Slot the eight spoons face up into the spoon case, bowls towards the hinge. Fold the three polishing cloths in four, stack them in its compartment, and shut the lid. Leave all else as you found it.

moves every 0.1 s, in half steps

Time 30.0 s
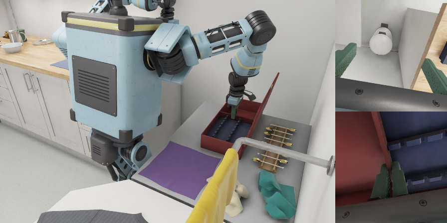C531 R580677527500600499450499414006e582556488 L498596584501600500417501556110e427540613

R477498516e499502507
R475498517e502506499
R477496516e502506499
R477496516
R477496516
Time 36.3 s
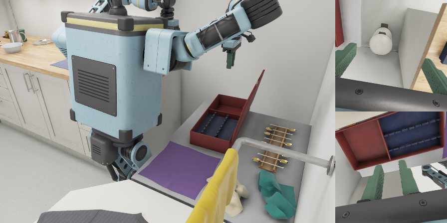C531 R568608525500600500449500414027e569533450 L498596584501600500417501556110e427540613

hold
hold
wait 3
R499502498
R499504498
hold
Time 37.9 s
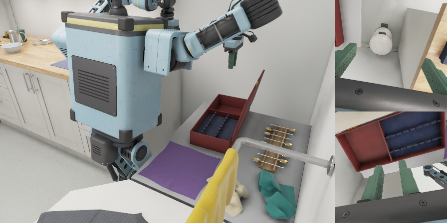C531 R571607524500600501447501415027e568533449 L498596584501600500417501556110e427540613

R522492487502506499500e496506484
R527492487504508498500e495506480
R530492483504510498500e495508476
R533490481504510498500e494508474
R536490478504510500500e493510472
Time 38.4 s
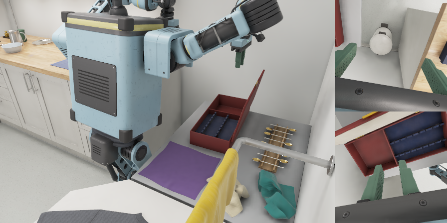C531 R578604520502600504441505420027e567535442 L498596584501600500417501556110e427540613

R538494474504510500500e494516470
R539492471506510499500e493518468
R539494471504512500500
R538496470505512502500
R538500468506512504500
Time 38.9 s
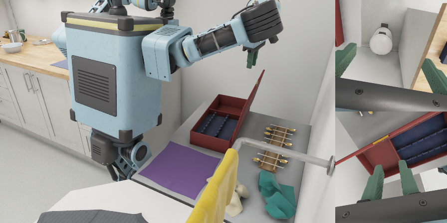C531 R589603512501600510432508427027e565541434 L498596584501600500417501556110e427540613

R538502465506512504500
R537504466506510504500e496534470
R535508467506510504500e500540473
R533512468506508504500e499540476
R532516471505508506500e501538479
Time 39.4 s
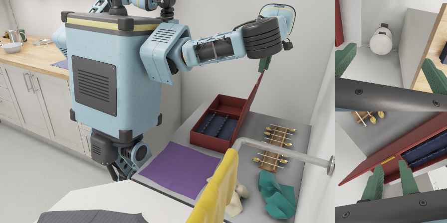C531 R599604503499599517425510434027e564550425 L498596584501600500417501556110e427540613

R530520474505508506500e504540485
R529520477505506506500e504542487
R524526481506504508500e507544492
R521526485504502509500e506540495
R520528490504500507500e509540500
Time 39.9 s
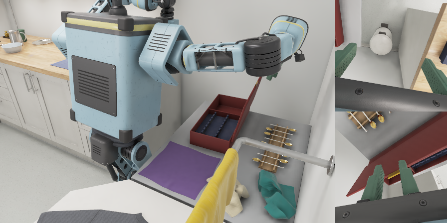C531 R606611497492597522422508438027e566562423 L498596584501600500417501556110e427540613

R520528495504500507500e511540504
R519526497504498507500e513538509
R517528503501496506500e516534514
R514526506501496506500e514528515
R513520509500496504500e515526517
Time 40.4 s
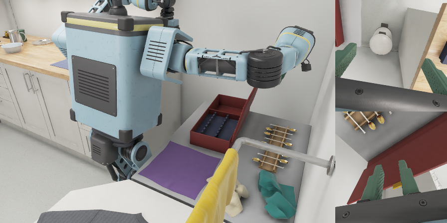C531 R611618497485596525423504437027e569571425 L498596584501600500417501556110e427540613

R513522512500494504500e520526521
R515514513499492503500e516516523
R515514513497492504500e515512526
R513510513496492502500
R514506515497492499500
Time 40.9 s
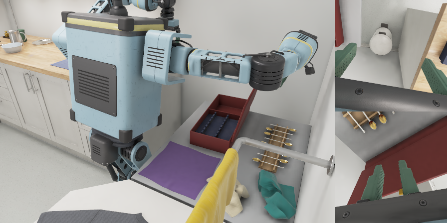C531 R615622501480595522427501432027e574576432 L498596584501600500417501556110e427540613

R516502519496490497500
R516500523496488496500e518502531
R515498526494486492500e518492531
R517492525494486492500e515482530
R520490521493486490500e513484531
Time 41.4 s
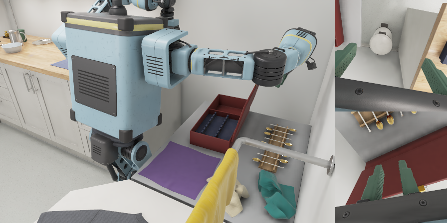C531 R619622506482597516434501425027e578575440 L498596584501600500417501556110e427540613

R521482519492488488500e512480530
R519484515493490490500e512480528
R519484511493490490500e506482521
R520480508493492490500e505482520
R517478507494494492500e505482520
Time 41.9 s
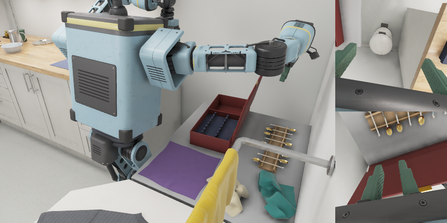C531 R625617511491599508444501417027e581570447 L498596584501600500417501556110e427540613

R515484504494494492500e503480514
R514480502494494492500
R512480501495496494500
R512486501495496494500
R512486501e498486505
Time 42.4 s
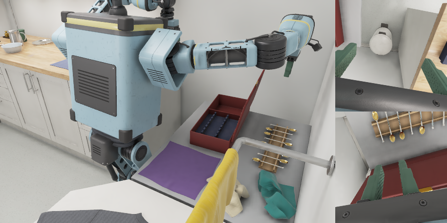C531 R628613511497600502447500415027e581566451 L498596584501600500417501556110e427540613

R507488501498498496500
R504492500498498496500
R504498498
R502498499499500498500
hold
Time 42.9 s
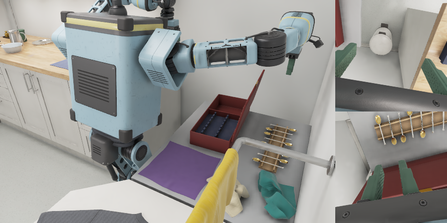C531 R630610511500600500449500414027e581564452 L498596584501600500417501556110e427540613

hold
R504510503
R509520504
R518534509
R524548513
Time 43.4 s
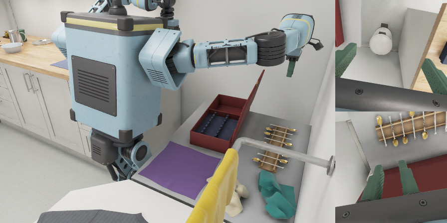C531 R632615512500600500449500414027e582565454 L498596584501600500417501556110e427540613

R525564514
R524572513e506508526
R518578509
R513580507
R506582504
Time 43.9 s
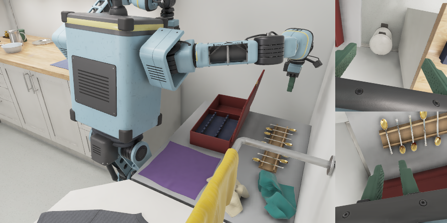C531 R637633515500600500449500414027e584569461 L498596584501600500417501556110e427540613

R503586501
R503586501
R501584502e504524522
R501584502e504524527
R503582501
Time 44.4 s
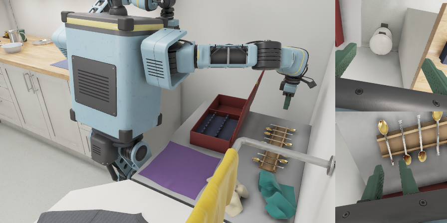C531 R638659516500600500448500414027e585576467 L498596584501600500417501556110e427540613

R502574499
R500560500
R500542500
R500528500
R501514502
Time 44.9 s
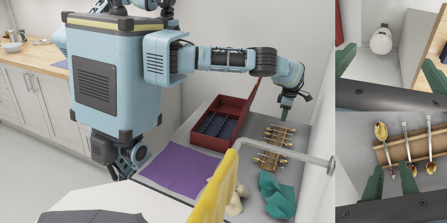C531 R638674516500600500448500414027e585584472 L498596584501600500417501556110e427540613

hold
hold
hold
R500506500
R501514502500500500497
R501526506
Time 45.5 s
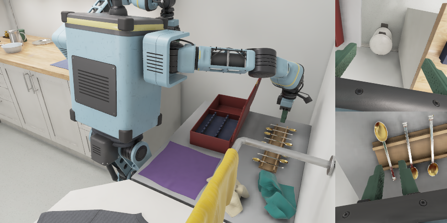C531 R638676516500600500448500414023e585585473 L498596584501600500417501556110e427540613

R500534509
R501536506
R500534504
R501532502
R500528500
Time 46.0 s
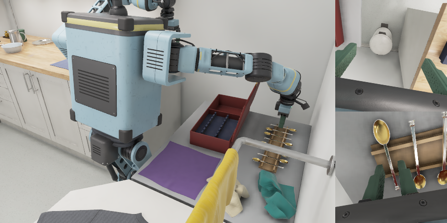C531 R638684518500600500448500414024e584592479 L498596584501600500417501556110e427540613

R500520500
R500514500
hold
hold
hold
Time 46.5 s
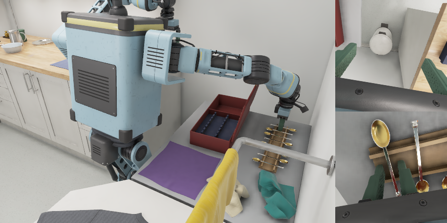C531 R638688518500600500448500414024e584594480 L498596584501600500417501556110e427540613

R500500500500500500495
hold
hold
hold
R500500500500500500494
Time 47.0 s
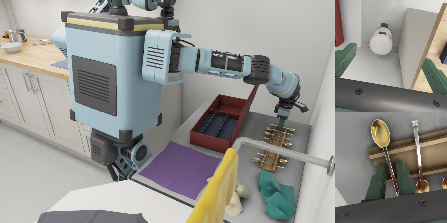C531 R638688518500600500448500414013e584594480 L498596584501600500417501556110e427540613

hold
hold
hold
R500500500500500500496
hold
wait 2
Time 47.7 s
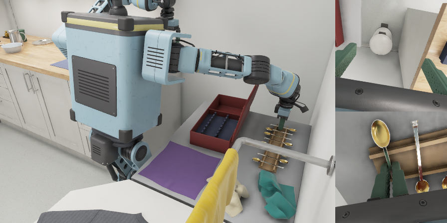C531 R638688518500600500448500414007e584594480 L498596584501600500417501556110e427540613

R500500500500500500497
hold
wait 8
R500496500
R500490500e503488501
R500482500
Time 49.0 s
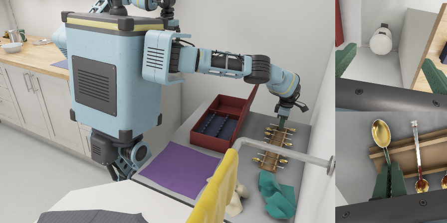C531 R638687518500600500448500414004e584593480 L498596584501600500417501556110e427540613

R500476500
R499476498
R500476500
R500480500
R500486500
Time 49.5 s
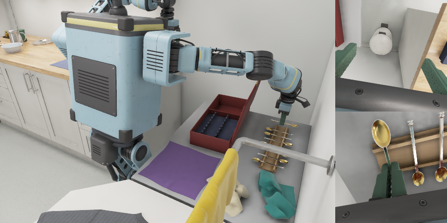C531 R638681518500600500448500414004e585588477 L498596584501600500417501556110e427540613

hold
hold
hold
R500488500
R498474501
R496456500
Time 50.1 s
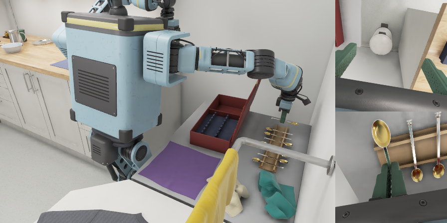C531 R638678518500600500448500414004e585586475 L498596584501600500417501556110e427540613

R495440498
R494422496
R492410497
R492406497
R491404500
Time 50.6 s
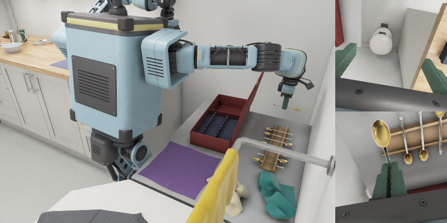C531 R637656517500600501448501414004e585576465 L498596584501600500417501556110e427540613

R489406501
R487406500
R479412499
R469414500e494476474
R458420501e493478472
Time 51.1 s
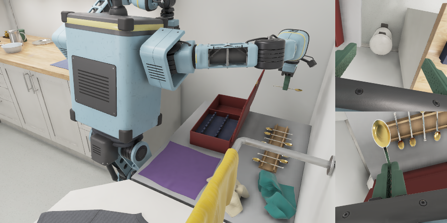C531 R632633517501600500449501414004e583569456 L498596584501600500417501556110e427540613

R446426504e490482471
R436440507e492490475
R429450511
R421476512499498503500
R415484518499496503500
